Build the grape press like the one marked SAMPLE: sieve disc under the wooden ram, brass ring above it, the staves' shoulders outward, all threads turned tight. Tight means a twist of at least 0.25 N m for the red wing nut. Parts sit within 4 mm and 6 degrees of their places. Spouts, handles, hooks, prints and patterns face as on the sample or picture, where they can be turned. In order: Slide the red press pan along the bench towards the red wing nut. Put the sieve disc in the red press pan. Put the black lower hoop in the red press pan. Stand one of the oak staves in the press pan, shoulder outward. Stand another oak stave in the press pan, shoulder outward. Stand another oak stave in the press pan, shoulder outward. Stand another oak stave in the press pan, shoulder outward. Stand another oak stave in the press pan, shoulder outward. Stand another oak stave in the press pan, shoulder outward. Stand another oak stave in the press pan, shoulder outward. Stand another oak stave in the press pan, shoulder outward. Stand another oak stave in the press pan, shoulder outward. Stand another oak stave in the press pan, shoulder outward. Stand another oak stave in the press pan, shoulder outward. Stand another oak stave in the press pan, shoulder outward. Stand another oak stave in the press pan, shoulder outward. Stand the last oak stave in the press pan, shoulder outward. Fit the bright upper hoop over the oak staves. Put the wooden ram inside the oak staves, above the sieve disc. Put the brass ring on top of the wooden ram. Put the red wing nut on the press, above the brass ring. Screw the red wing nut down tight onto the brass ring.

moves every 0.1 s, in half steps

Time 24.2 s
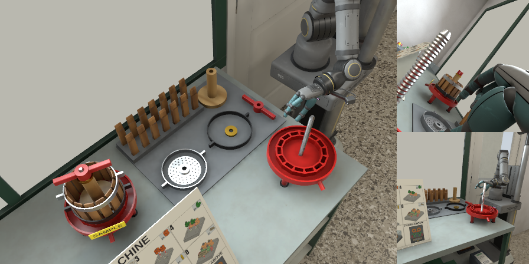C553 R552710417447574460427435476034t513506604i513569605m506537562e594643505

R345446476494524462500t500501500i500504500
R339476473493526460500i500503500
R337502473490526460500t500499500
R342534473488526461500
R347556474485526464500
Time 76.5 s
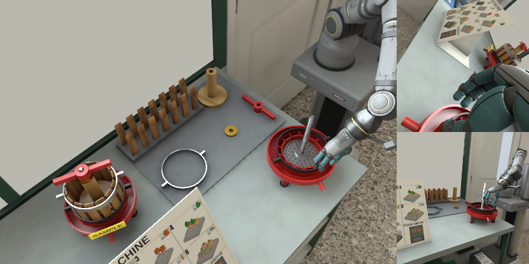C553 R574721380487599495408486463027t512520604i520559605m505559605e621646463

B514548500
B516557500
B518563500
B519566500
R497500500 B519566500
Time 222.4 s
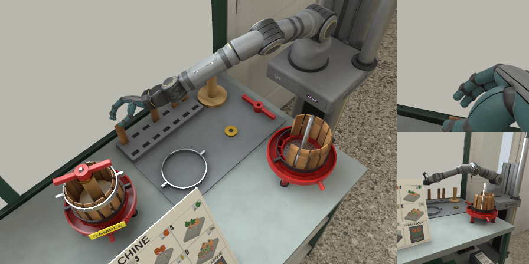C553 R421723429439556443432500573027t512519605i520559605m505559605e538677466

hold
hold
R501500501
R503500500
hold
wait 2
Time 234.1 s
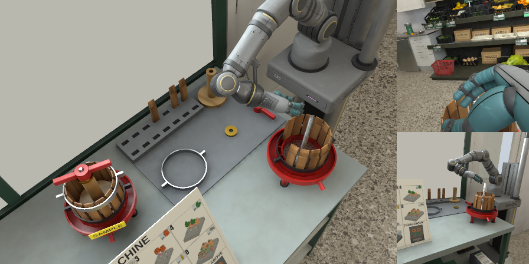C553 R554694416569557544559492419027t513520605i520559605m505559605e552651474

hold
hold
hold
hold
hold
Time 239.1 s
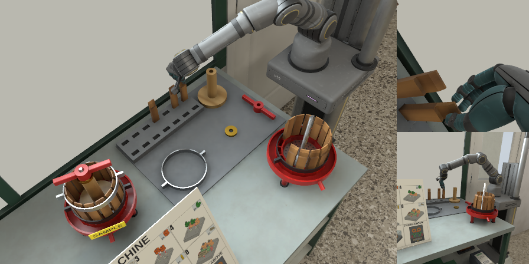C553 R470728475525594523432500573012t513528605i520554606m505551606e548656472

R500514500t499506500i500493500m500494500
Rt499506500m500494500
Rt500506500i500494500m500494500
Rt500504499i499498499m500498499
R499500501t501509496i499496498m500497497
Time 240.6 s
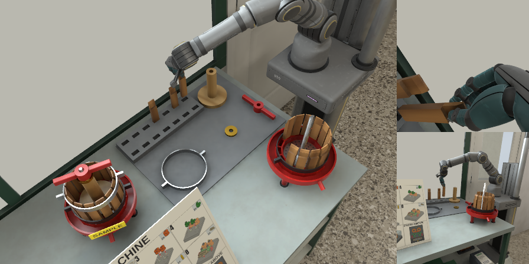C553 R470719475525594523431500573001t513533605i521548605m505547605e549653473

R500452500
hold
hold
hold
hold
R500474500
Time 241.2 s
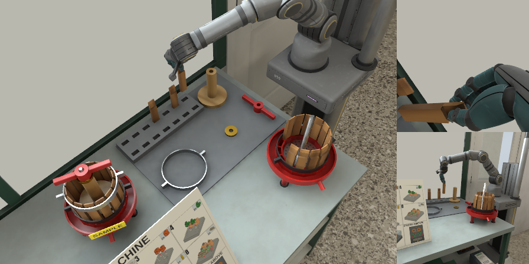C553 R470713475525594523432500573001t513533605i521548605m505547605e550652474

R500448500
R500428500
R499432501
R499454501
hold
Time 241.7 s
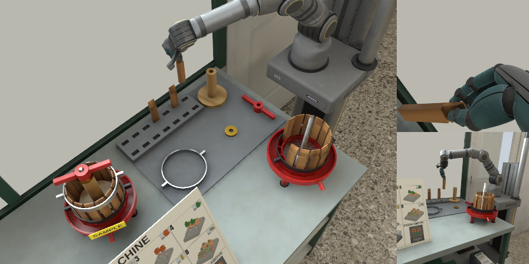C553 R470701475525594523431500573001t513533605i521548605m505547605e551650476

hold
hold
R500498483501484501500
R501494466501464501500
R503490442500442500500
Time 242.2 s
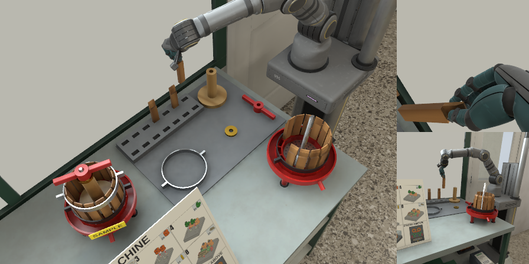C553 R470700472522594527423500564001t513533605i521548605m505547605e553649476

R503490431500428500500
R505490424500420500500
R505488424500416500500
R509488425500416500500
R513488430500418500500
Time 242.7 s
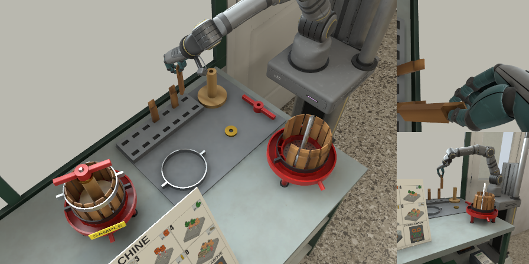C553 R471697456503594535400500510001t513533605i521548605m505547605e562642480

R519490433500418500500
R522490436499418499500
R524490438499418499500
R529490443499418499500
R534492443500416500500
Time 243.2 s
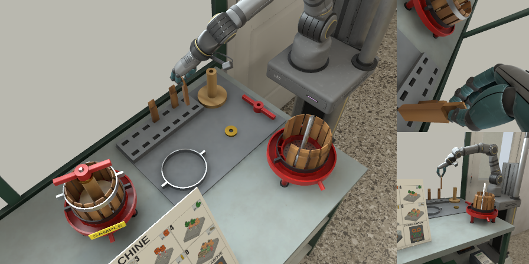C553 R476695442483594530413500450001t513533605i521548605m505547605e568637487

R538492447500416500500
R542494449500416500500
R547494450500418500500
R552494453500418500500
R556494455499416499500
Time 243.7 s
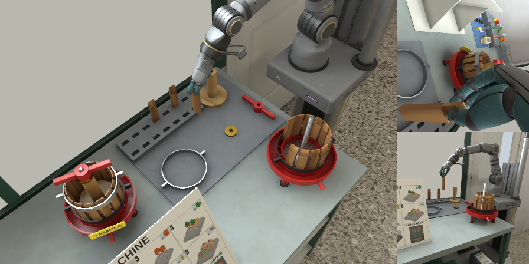C553 R486694431468594515458500409001t513533605i521548605m505547605e571634494

R562496458500416497500
R566498462500414497500
R572498465500416500500
R574498468500416500500
R576498470500416500500
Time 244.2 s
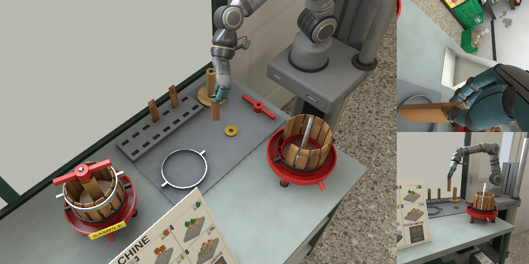C553 R501693422466594494519501402001t513533605i521548605m505547605e571634496

R576498470500414497500
R576498470500414497500
R574500468500416497500
R574500468500416500500
R574500468500416500500
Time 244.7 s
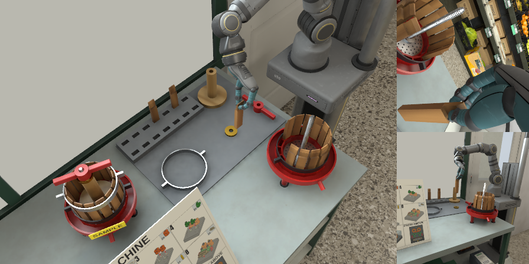C553 R518693415476594475574501432001t513533605i521548605m505547605e566636494

R574498468501416499500
R573498470501418499500
R574498468501418499500
R574500468499418499500
R573500467500418497500t502512496i498494498m500493497
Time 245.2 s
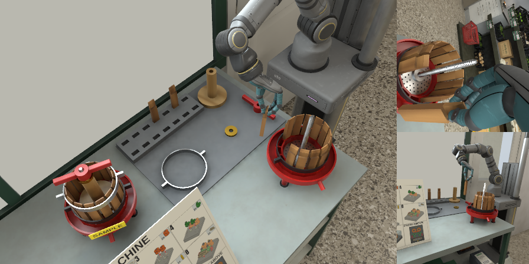C553 R535693408496594466599500488001t513533605i521547605m505547605e559640487

R570502467501418499500
R566512468500424500500
R557526471500432500500
R542546477500456500500
R525558482
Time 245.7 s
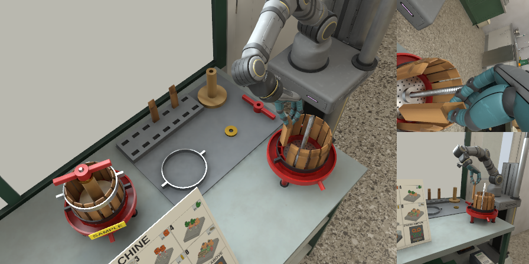C553 R548698402512594469593500537001t513533605i520547605m505546605e554649475

R510546490
R503524497499500499500
hold
hold
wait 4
R499498501
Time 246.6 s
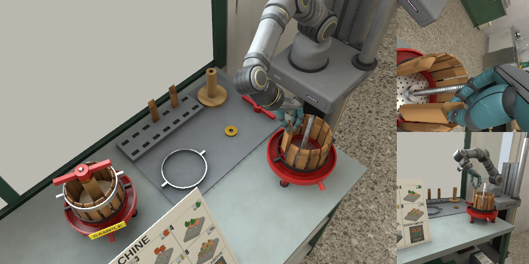C553 R549703401513594468593500537001t513533605i520547605m505546605e553650473

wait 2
R497500497500490500500
R496504493497482500500
R497512491497482500500
R499520493
R497524497500496500500
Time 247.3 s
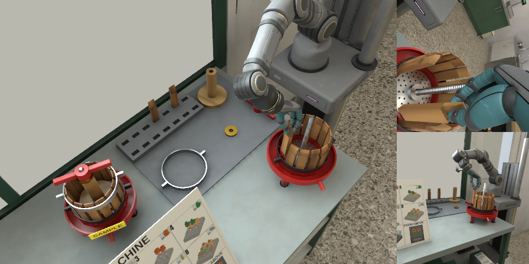C553 R549704399516594468589500545001t513533605i520547605m505546605e552653471

R497526497
R494524497
R494520497
R494512497
hold
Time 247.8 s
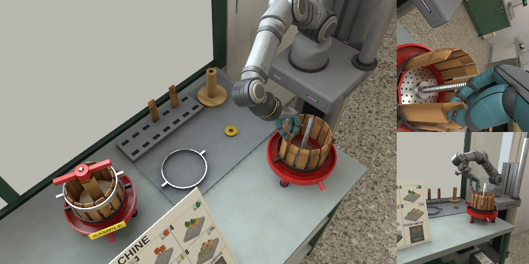C553 R548709399516594469589500546001t513533605i520547605m505546605e551655469

hold
hold
R499500501
R499504501499500499500
R501506501
R501510501
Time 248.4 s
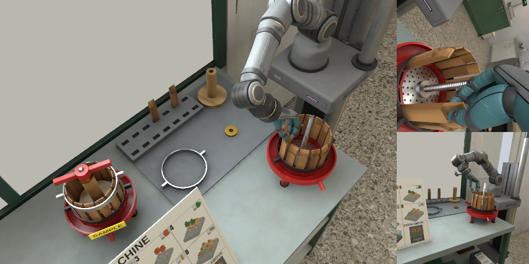C553 R548711398517593468589500546001t513533605i520547605m505546605e550656469

R501510501t501512496i499495499
R499512501
R499512501
R499512501
R499512501
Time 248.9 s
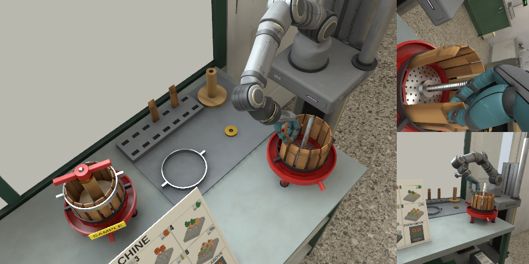C553 R548713398517593468589500546002t513533605i520548606m505546606e550656469

R499512501
R499512501
hold
hold
R500500500
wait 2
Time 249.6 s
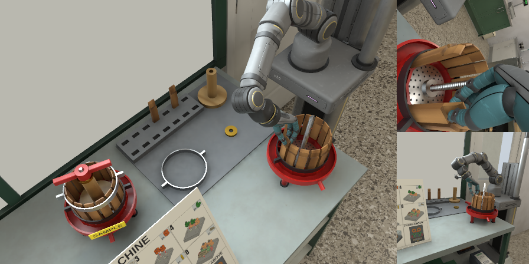C553 R548715398517593468589500546002t513533605i520548606m505546606e550656469

hold
R499500501t500509497i499496499m500495498
R499502501t500503499i500499499m500498499
Rt500499500i500501500m500501500
R499502501t500499500
R499502501t500498500i500502500m500502500
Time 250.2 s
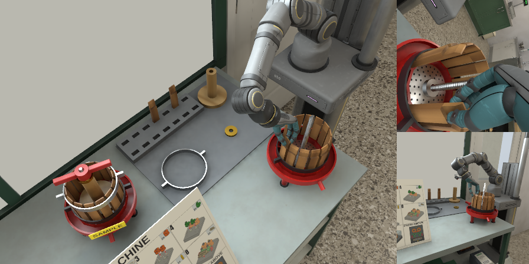C553 R548716398517593468589500546005t513531605i520549606m506548606e549657469

R499496501t500498500i500503500m500502500
R499468501t500494500i500506500m500505500
R497436503500504500500t500490500i500510500m500510500
R488426511500518500500t500491500m500509500
R477440522501536501500
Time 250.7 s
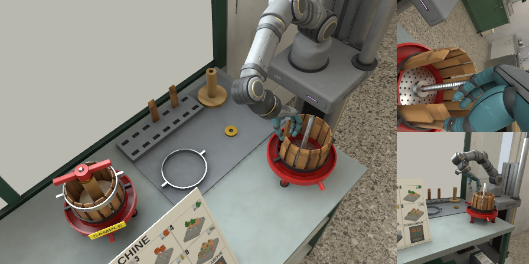C553 R547707399515593467591500541024t512521605i520559606m506558606e551654470

R467466532504554502500t500497499
R462484536506564500500i500500499
R465496533506570500500
R467500529506572500500
R468502527506572500500m500500499
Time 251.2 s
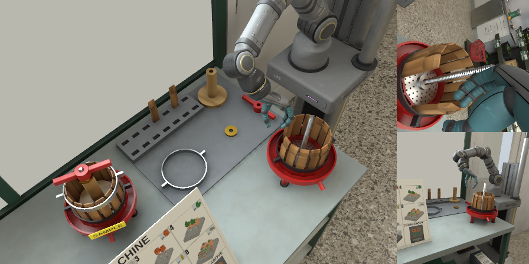C553 R540704406498595468600500493027t512519604i520559605m506559606e555644483

R465502530507572499500
R462502533506572497500
R457504536506572497500
R454506538506572497500
R448506541506572497500
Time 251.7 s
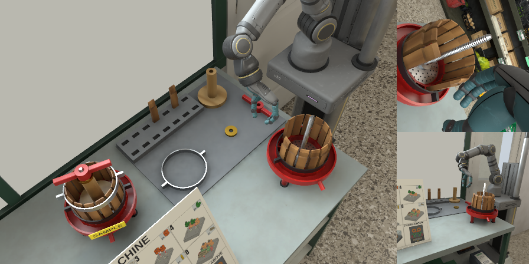C553 R530705413484596478582500442027t512519604i520559605m506559605e564637491

R444506545504572496500
R438508548504572496500
R433510552504572496500
R431510555504572496500
R431510555502572496500
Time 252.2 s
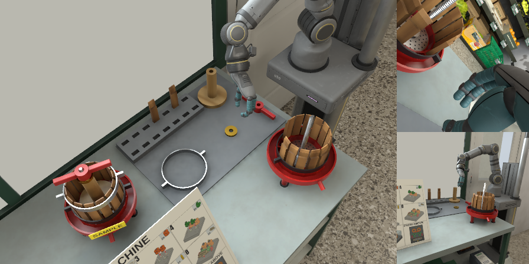C553 R516707424479597491540500408027t512519604i520559605m506559605e570634496

R435510550502572496500
R441510545500572494500
R444510542500572494500
R446508542500572494500
R448508541500572494500
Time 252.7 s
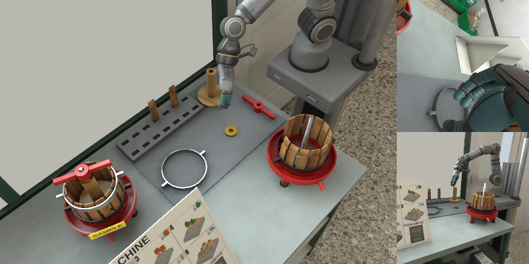C553 R504709434482598503487500401027t512519604i520559605m506559605e574633498

R448508541500572494500
R447508540499572496500
R447508540499572496500
R447508540496572496500
R447508540496572496500
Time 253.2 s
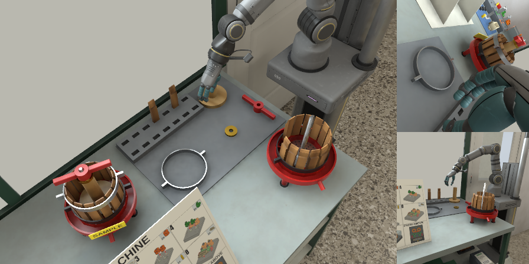C553 R493711443489599509438501422027t512519604i520559605m506559605e574633498

R446508542494574497500
R446508542494574497500
R446508542494574497500
R446508542494574497500
R446510542496574498500
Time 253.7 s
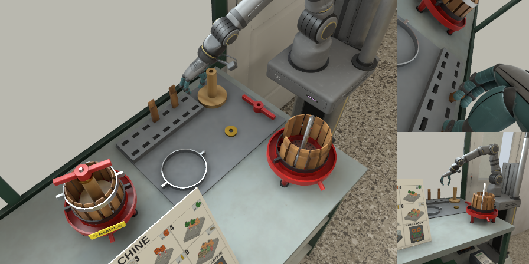C553 R482713452497600509406501465027t512519604i520559605m506559605e570634494

R446508542494574500500
R446508542494572500500
R444508545493572501500
R443512548494572503500
R445514547494574503500
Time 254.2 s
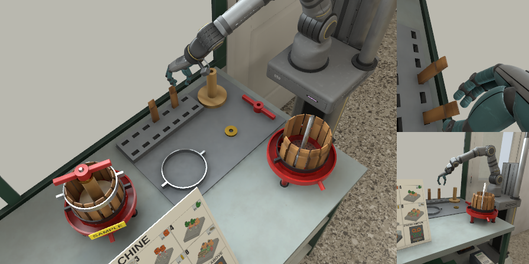C553 R470715461501600505402500519027t512519604i520559605m506559605e563638487

R449518542494574503500
R458524534494574503500
R467528526496570504500
R480528516496564504500
R490526510497552503500
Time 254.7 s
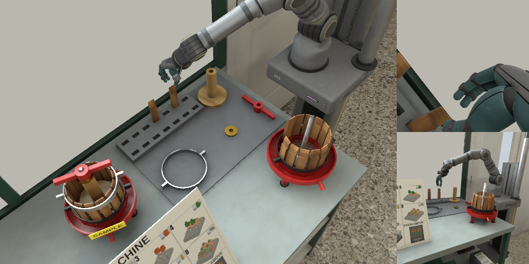C553 R462721467501600501424500566027t512519604i520559605m506559605e554647477

R496518504499534501500
hold
hold
hold
R500512500t500502500i500499500m500498500
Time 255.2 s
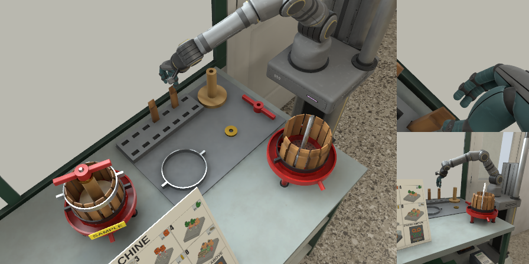C553 R462722468500600500432500573027t512519604i520559605m506559605e552650475

R500526500t500504500i500497500m500496500
R500538500499498501500m500496500
R500538500t500504500i500497500m500496500
R501526501t500503500i500497500m500496500
Rt500503500i500497500m500496500
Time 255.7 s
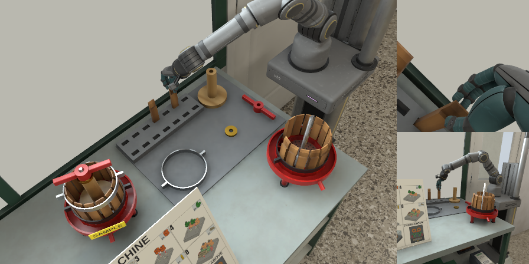C553 R462729468500600500431500573017t513525604i520555605m506553605e551652473

Rt500503500i500497500m500496500
R500500500t500503500i500497500m500495500
Rt500503500i500497500m500495500
Rt500503500i500496500m500495500
Rt500503500m500495500
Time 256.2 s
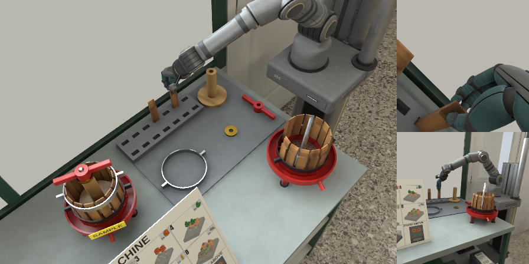C553 R462729467500600500431500573007t513529604i520550605m506546605e551652473

Rt500504500i500496500m500495500
Rt500499500i500496500m499500500
Ri500496500
Ri500496500m500501499
Ri500496500
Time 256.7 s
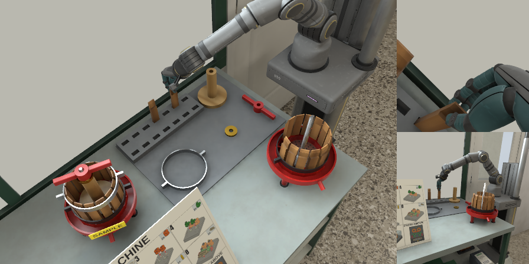C553 R462729467500600500431500573005t513527604i520545605m505545605e551652473

Rt500504499i499500499m500498499
Rt501509498i499499499m500496499
Rt501512496i499497498m499494497
Rt501510497m499495498
Ri499495498
R499496501m500495498
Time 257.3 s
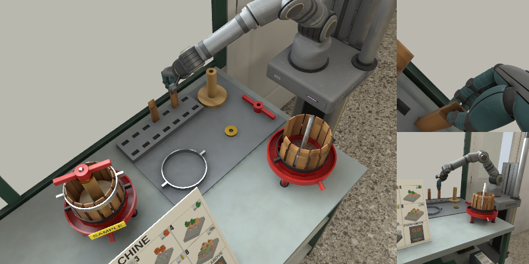C553 R462729468500600500431500573002t513530604i520545605m505544605e551652473

R499478501
R499456501501502499500
R500428500
R504416499501498499500
R516420491500480500500
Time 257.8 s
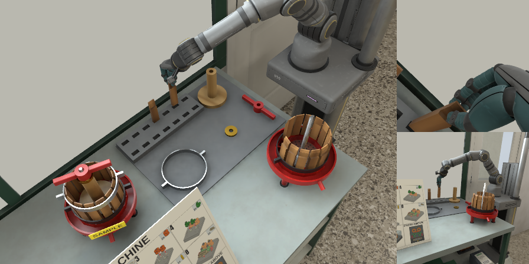C553 R462719468500600500432500573002t513530604i520545605m506544605e553649475

R530438480500460500500
R543460470500442500500
R551474463500432500500
R555482462499428499500
R556484461499426499500
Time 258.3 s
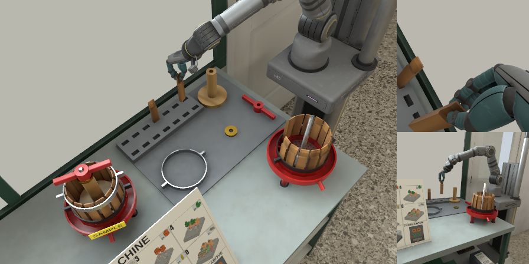C553 R471710462500600500409500540002t513530604i520545605m506544605e564639484

R556484461500426500500
R556484461500426500500
R555486462500426500500
R555484462500426497500
R555484462501426499500
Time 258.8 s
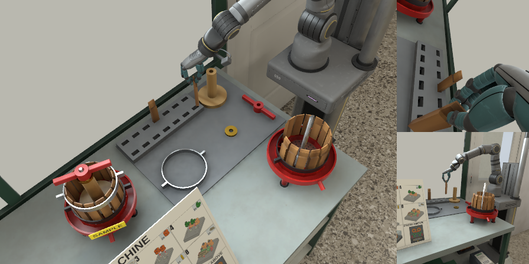C553 R483707453500600500401500486002t513530604i520545605m506544605e574633495

R556484461500426500500
R556486461500426500500
R556486461499426499500
R553484460500426497500
R553484460499426499500
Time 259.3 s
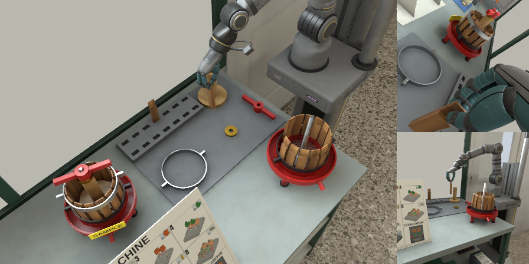C553 R496704445500600500423500436002t513530604i520545605m506544605e579632500

R553484460500426500500
R556484461500426500500t499509497i499496499m499494497
R556484461500424500500
R558484459500424500500
R561482456499426499500
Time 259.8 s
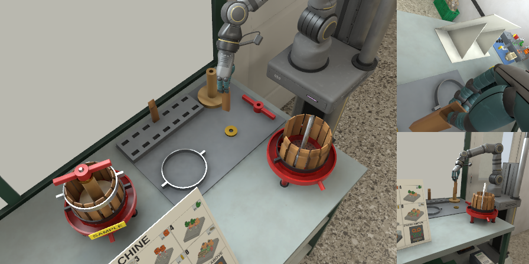C553 R508700437500600500468500405002t512530604i520545605m505544605e579632500

R569480451499426499500
R572480448501426499500
R574480447500426500500
R572482448500426500500
R568482452499426499500
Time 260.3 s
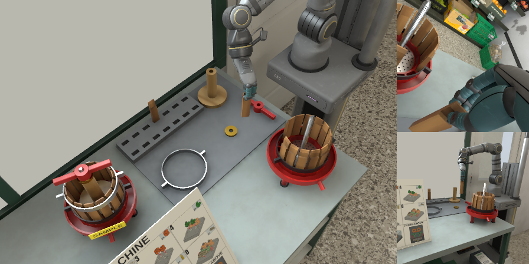C553 R524696426499600500523500403002t512530604i520545605m505544605e576633496

R563486457500426497500
R556488461501426499500
R551490463501428499500
R546490467500428500500
R542492471499428499500
